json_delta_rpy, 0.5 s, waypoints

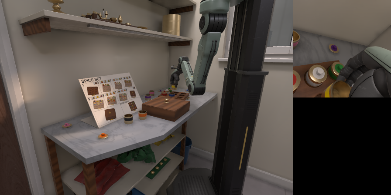R 206 -532 117, 0 1 -100, 29 -96 -1, 44, tips 20 23 148, 30 87 149, 8 86 150, -14 51 67. Base. Camera 383 941 402, 6 -96 -27, -100 -6 0

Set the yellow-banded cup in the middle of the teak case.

{"arm": {"position": {"x": 0.0, "y": -2.0, "z": -18.2}, "rotation": {"roll": -0.7, "pitch": 0.1, "yaw": 0.0}, "grip": 0.25, "thumb": {"thumb_x": 0.7, "thumb_y": 11.0, "thumb_z": -1.8}, "index": {"index_x": -0.7, "index_y": -5.1, "index_z": -1.0}, "middle": {"middle_x": -0.1, "middle_y": -5.4, "middle_z": -1.8}, "ring": {"ring_x": 0.5, "ring_y": -0.4, "ring_z": 0.2}}, "base": {"forward": 0.1, "left": 0.0, "turn_left": 0.0}}
